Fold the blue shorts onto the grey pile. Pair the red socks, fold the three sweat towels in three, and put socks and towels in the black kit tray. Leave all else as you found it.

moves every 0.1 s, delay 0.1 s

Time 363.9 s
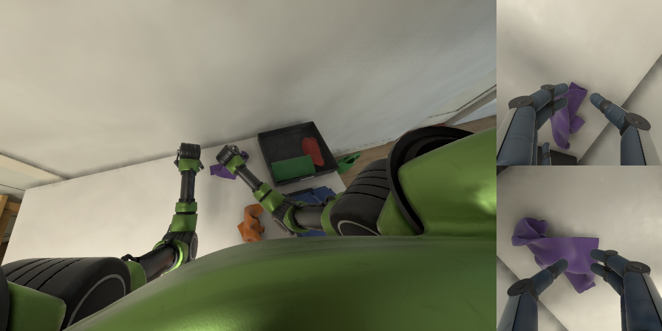C564 R483712353500600500488500401031t500475645i512524646m488523646e541654274 L435700347500600500441500581031t500524645i512476646m488476646e448654247

R492530491 L488508491500489501500
R495524493500501501500 L492507493500492500500
R497518495 L494505495500494500500
R499511497
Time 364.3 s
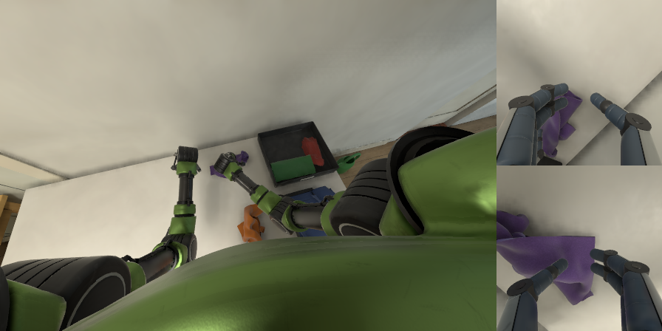C564 R480724350500600500486500401032t500475645i512524647m488524646e540653274 L430703344500600500430500572032t500525645i512476646m488476646e447654245

hold
hold
hold
R501503499500501500500
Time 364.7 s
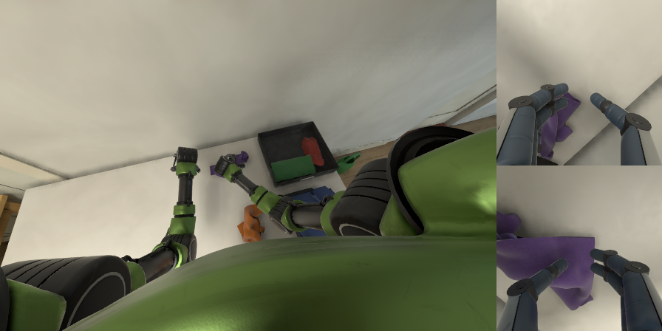C564 R479726349500600500486500401032t500475645i512524647m488524646e539653274 L429704344500600500428500570032t500525645i512476646m488476646e447654245

R501507500500502500500
R501513502500503500500
R502516503500503500500
R502514503500503500500
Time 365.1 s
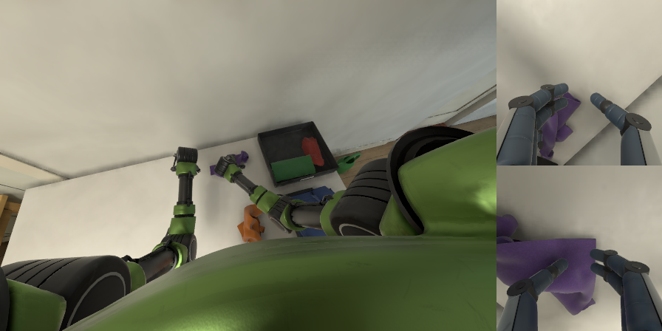C564 R479730350500600500483500401032t500475645i512524647m488524646e538653275 L429704344500600500429500570032t500525645i512476646m488476646e447654245

R501509501
R501505500500502500500
hold
hold
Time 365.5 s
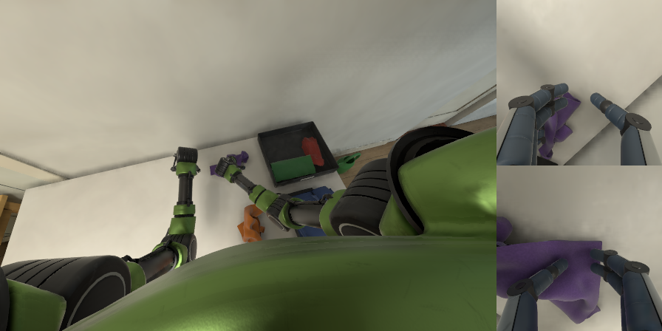C564 R480733350500600500481500402032t500475645i512524647m488524646e537652276 L429704344500600500429500570032t500525645i512476646m488476646e447654245

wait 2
R500500499
R500501499
R500502499
R501502499
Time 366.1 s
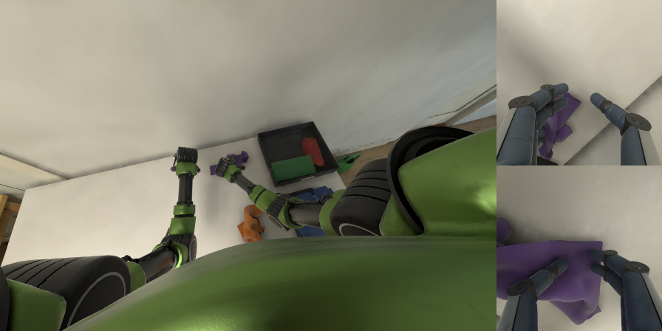C564 R479734350500600500480500402032t500475645i512524647m488524646e537652277 L429704344500600500429500570032t500525645i512476646m488476646e447654245

R501502499
R501502500
R501503500
R500503500
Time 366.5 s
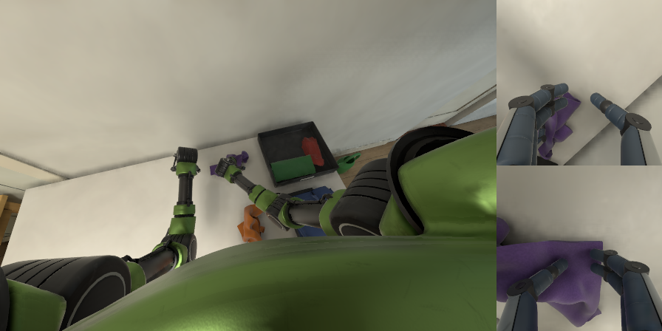C564 R480734350500600500480500402032t500475645i512524647m488524646e536652277 L429704344500600500429500570032t500525645i512476646m488476646e447654245

Rt500500501
R501502499
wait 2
Rt500504500i500496500m500496500
Rt500505500i500495500
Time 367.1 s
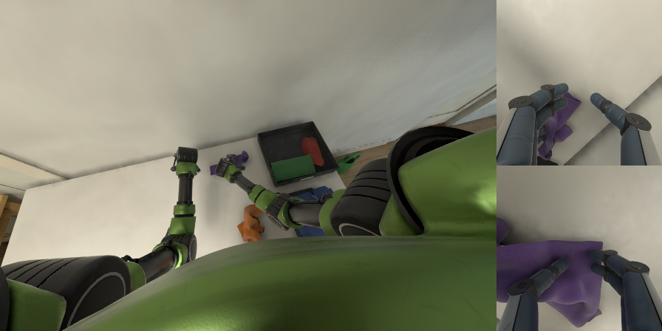C564 R479735351500600500480500402031t500475646i512524647m488524646e536652277 L429704344500600500429500570032t500525645i512476646m488476646e447654246

R501501499t500505500m500496500
Rt500505500i500495500m500496500
R501502499t500505500i500495500m500496500
Rt500505500m500496500
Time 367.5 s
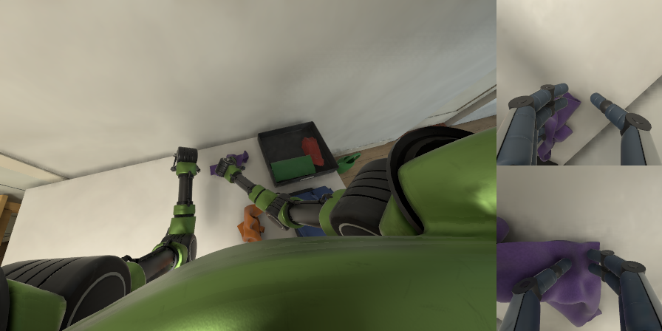C564 R479735351500600500480500402022t500481646i512519646m488520646e536652277 L429704344500600500429500570032t500525645i512476646m488476646e447654246

Rt500505500i500496500m500496500
R501501498t500505500i500496500m500496500
Rt500505500i500496500m500496500
Rt500505500i500496500m500496500
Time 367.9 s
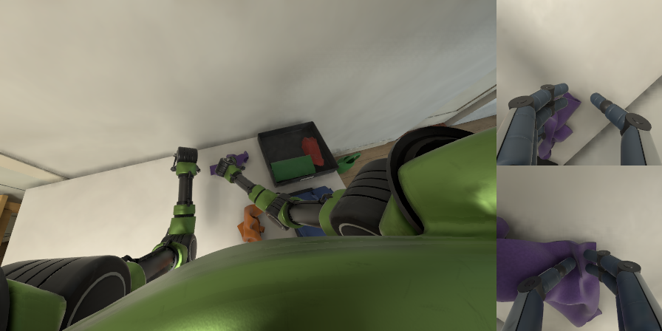C564 R479735351500600500480500402011t500487645i512514646m488515646e536652277 L429704344500600500429500570032t500525645i512476646m488476646e447654246

R501502499t500505500i500496500m500496500
Rt500505500i500496500m500496500
Rt500505500i500496500m500496500
Rt500500499i500495500m500495500
Rt500500499i500495500m500494500
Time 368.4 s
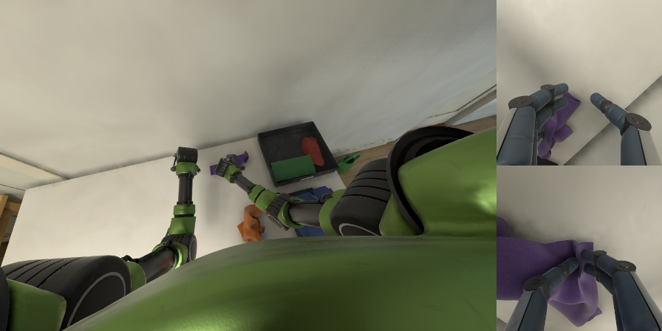C564 R479735351500600500480500402003t500491646i512510647m488512647e536652277 L429704344500600500429500570032t500525645i512476646m488476646e447654246

R501502499i500494499m500494499
Ri500494499m500494499
Ri500494499m500499499
Rt500506497i500496498m500496498
R501501499t500515493i500490495m500489495 L501500499
Rt500522488i500484491m500483492
R501501499t500524487i500482491m500481491
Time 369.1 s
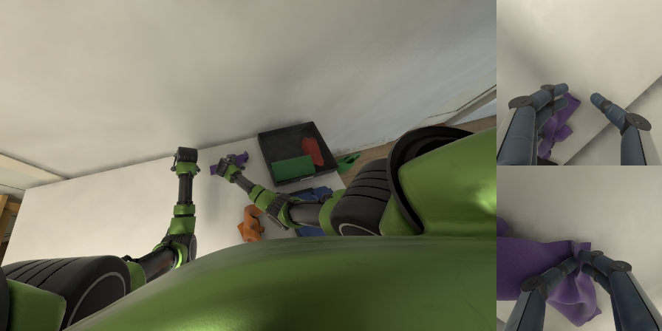C564 R479735351500600500480500402001t500489646i512507647m488508646e536652277 L429704344500600500429500570032t500525645i512476646m488476646e447654246

R501501499
hold
R501502499
Rm500483492
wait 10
R501494500500499500500 L502501501500497500500t500498500i500501500m500501500
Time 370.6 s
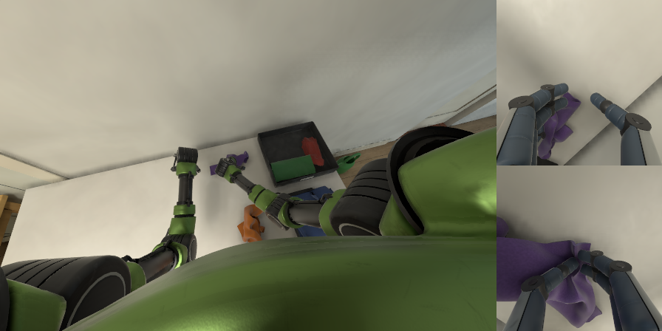C564 R479735351500600500480500402000t500490645i512506646m488507646e536652277 L429704344500600500429500570032t500525645i512476646m488476646e447654245

R501486502500498500500 L504502502500493499500t500495499i500504499m500504499
R501476505500496502500 L507505504500488499500t500499500i500501500m500501500
R500471508500495503500 L509507504500485498500
R501470511499494503500 L510508505500483498500
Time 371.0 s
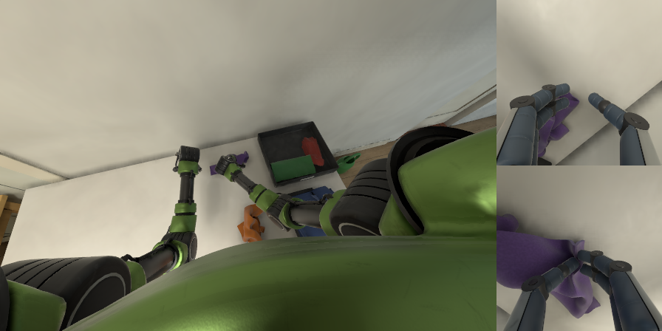C564 R479730352499600500483499401000t500491645i512506646m488507646e537652276 L431705345501600500422501563027t500522645i512478646m488478646e448654247

R501471514499493504500 L510508505501482498500
R502474518499492505500 L510509505500481498500
R503477521499491505500 L511509505500481498500
R504480524499491506500 L510509505500481498500
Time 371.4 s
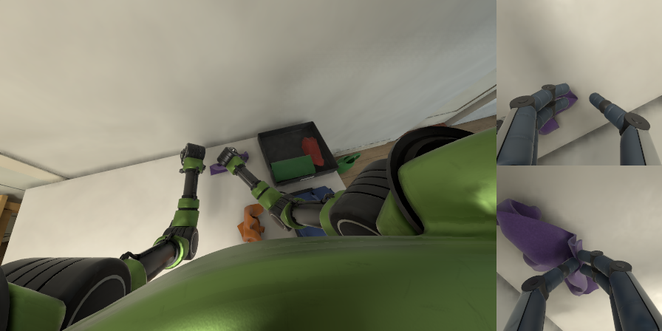C564 R480720357494600498492498400000t500491645i512506646m488507646e539653277 L434709347504600501410503544029t500523645i512477646m488478646e448653251

R505482527500490507500 L511510504500482498500
R507484529500490507500 L510510504500483498500
R508487530500490507500 L509509503499484498500
R508490529500491507500 L508508502499486498500
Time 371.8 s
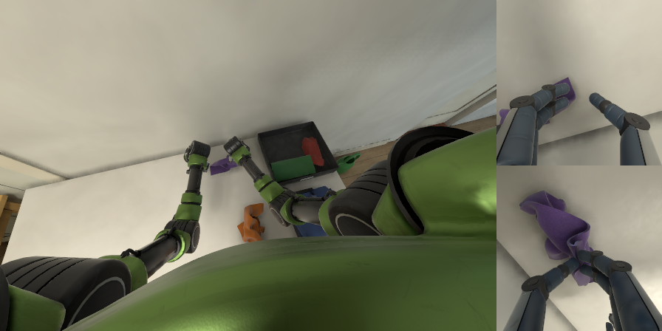C564 R481714367487599496504497400000t500491645i512506646m488507646e540652280 L438712349506600502403505524029t500523645i512477646m488478646e449652256

R507493526500492506500 L507507501499488498500
R506495521501493505500 L505505501500491498500
R504496515501495504500 L504503500500493499500
R503498508
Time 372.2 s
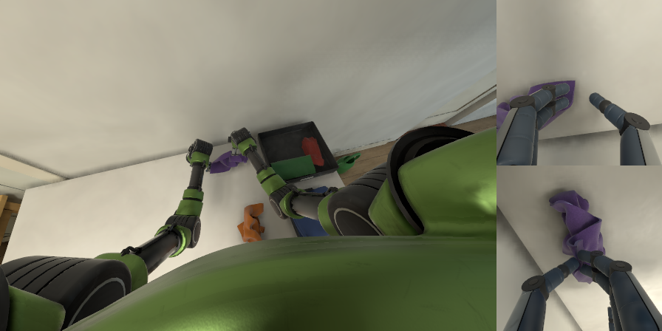C564 R483712376480598494514497401000t500491645i512506646m488507646e539651286 L440715349508600502401508510029t500523645i512477646m488478646e449651260

L501501499
L500500499
hold
hold
R500500499500500501500 L503502501
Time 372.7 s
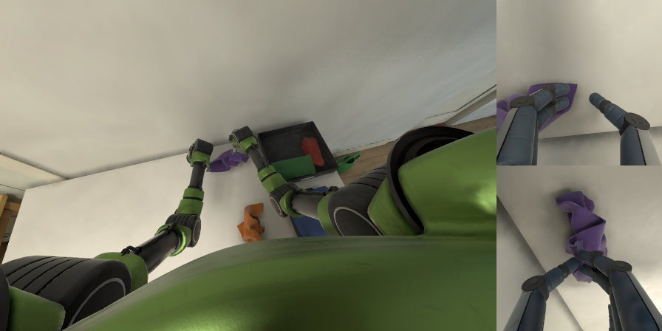C564 R484711377479598494515498401000t500491645i512506646m488507646e540650287 L440715350508600502401508507029t500523645i512477646m488478646e450650261

R500500499499500502500 L506506503
R501500498498501503500 L509510507500501501500
R501500499498502503500 L512513509500501502500
R501500499498502504500 L513514510500502502500
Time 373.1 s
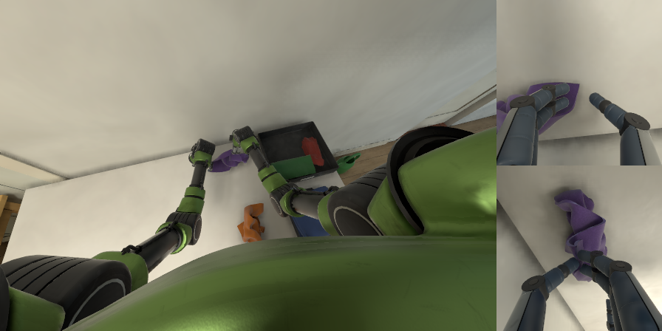C564 R484712377476597493515497401000t500491645i512506646m488507646e540650287 L442718351507600502401507508029t500523645i512477646m488478646e450650262

R500500499498502504500 L514515510499502502500
R500500499498502504500 L514515510500502502500
R500500499498502504500 L513515510500501502500
L511512508500501502500
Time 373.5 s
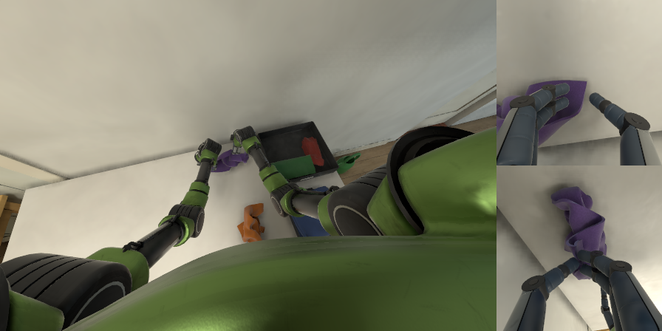C564 R483712377472596491513495401000t500491645i512506646m488507646e540650287 L447723355505600501401505510029t500523645i512477646m488478646e452647268

R500500499499501503500 L507508505
L504504502
hold
hold
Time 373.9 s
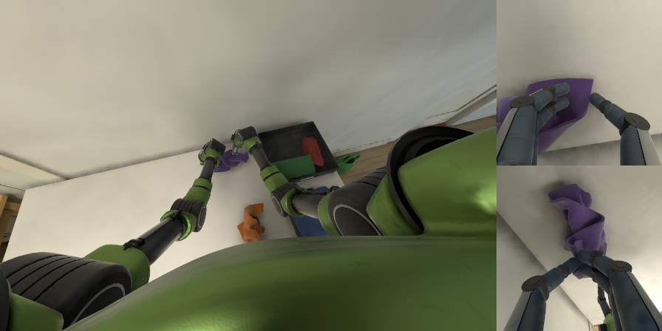C564 R483712377469594490512494401000t500491645i512506646m488507646e541650287 L449727357503600501401503510029t500523645i512477646m488478646e454645272

hold
L502502499
L503507500
L505512501500499501500
L505515502
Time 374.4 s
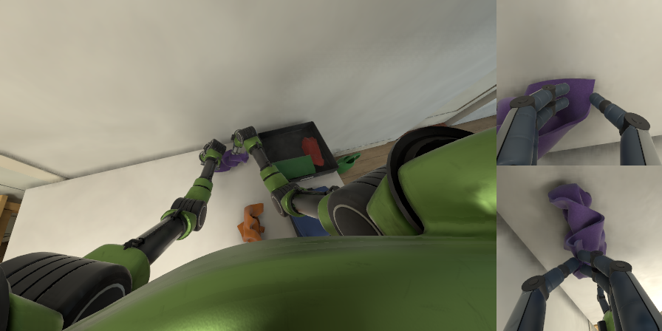C564 R483712377469594490512494401000t500491645i512506646m488507646e541650287 L450728358503600501401503510029t500523645i512477646m488478646e454645273

L505514501500499501500
L504510501
hold
hold
